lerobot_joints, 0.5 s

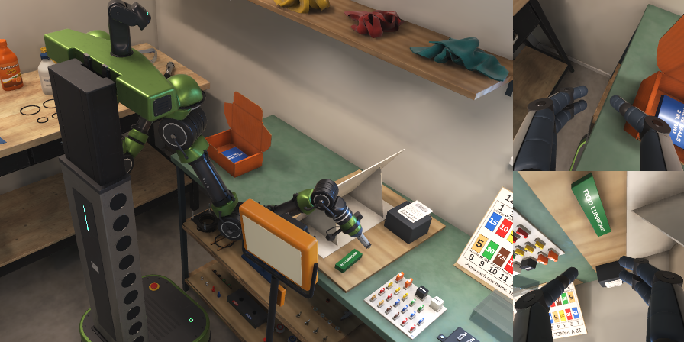R joints 65 23 108 -2 -85 -123, 393 -730 141, 60 -9 -79, 29 95 11, 58, tips 0 -38 145, 12 37 146, -12 37 146. L joints 7 -4 140 35 -94 101, 503 218 118, 56 16 -81, 26 -96 0, 32, tips 0 25 146, 12 -24 147, -12 -24 147. Torso joints 595. Base. Camera -791 -1330 1315, 60 54 -59, 70 -72 5
{"right_j1.pos": 64.9, "right_j2.pos": 23.4, "right_j3.pos": 108.3, "right_j4.pos": -2.4, "right_j5.pos": -84.5, "right_j6.pos": -122.9, "right_grip.pos": 46, "right_thumb_x.pos": 0.0, "right_thumb_y.pos": -38.3, "right_thumb_z.pos": 145.2, "right_index_x.pos": 11.5, "right_index_y.pos": 37.3, "right_index_z.pos": 146.2, "right_middle_x.pos": -11.5, "right_middle_y.pos": 37.3, "right_middle_z.pos": 146.3, "left_j1.pos": 6.6, "left_j2.pos": -3.7, "left_j3.pos": 139.6, "left_j4.pos": 34.6, "left_j5.pos": -94.1, "left_j6.pos": 101.2, "left_grip.pos": 25, "left_thumb_x.pos": 0.0, "left_thumb_y.pos": 25.3, "left_thumb_z.pos": 145.9, "left_index_x.pos": 11.5, "left_index_y.pos": -23.8, "left_index_z.pos": 146.8, "left_middle_x.pos": -11.5, "left_middle_y.pos": -23.6, "left_middle_z.pos": 146.7, "t1.pos": 594.7, "forward.pos": 0.0, "left.pos": 0.0, "turn_left.pos": 0.0}

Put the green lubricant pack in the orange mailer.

{"right_j1.pos": 66.0, "right_j2.pos": 21.3, "right_j3.pos": 105.8, "right_j4.pos": -0.9, "right_j5.pos": -85.6, "right_j6.pos": -132.5, "right_grip.pos": 47, "right_thumb_x.pos": 0.0, "right_thumb_y.pos": -38.4, "right_thumb_z.pos": 145.2, "right_index_x.pos": 11.5, "right_index_y.pos": 37.6, "right_index_z.pos": 146.2, "right_middle_x.pos": -11.5, "right_middle_y.pos": 37.2, "right_middle_z.pos": 146.4, "left_j1.pos": 6.6, "left_j2.pos": -3.7, "left_j3.pos": 139.6, "left_j4.pos": 34.6, "left_j5.pos": -94.0, "left_j6.pos": 101.2, "left_grip.pos": 25, "left_thumb_x.pos": 0.0, "left_thumb_y.pos": 24.7, "left_thumb_z.pos": 146.1, "left_index_x.pos": 11.5, "left_index_y.pos": -23.7, "left_index_z.pos": 147.1, "left_middle_x.pos": -11.5, "left_middle_y.pos": -23.7, "left_middle_z.pos": 147.0, "t1.pos": 594.7, "forward.pos": 0.1, "left.pos": 0.0, "turn_left.pos": 0.0}
